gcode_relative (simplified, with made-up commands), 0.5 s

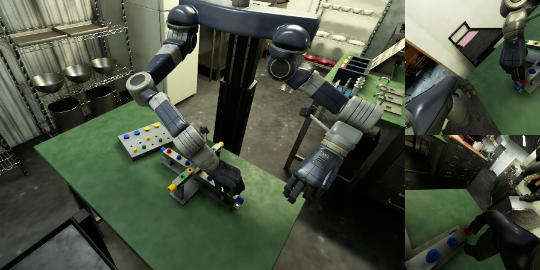R 437 193 931, -2 6 -100, -35 94 6, 28, tips 15 25 125, 24 67 125, 6 69 125, -10 40 66, -21 39 60. L 441 377 1058, 1 -1 -100, -94 35 -1, 37, tips 15 -21 125, 23 -72 125, 6 -73 125, -10 -40 66, -21 -39 60. Base. Camera 881 301 1527, -69 -33 -64, -48 88 6

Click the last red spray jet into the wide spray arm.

T1 G91 G1 X-1.5 Y-43.4 Z51.0 A-0.3 B0.1 C-4.7 S34.4
T1 M100 (index) -0.4 -3.1 -1.6
T2 G91 G1 X0.0 Y0.2 Z-0.1
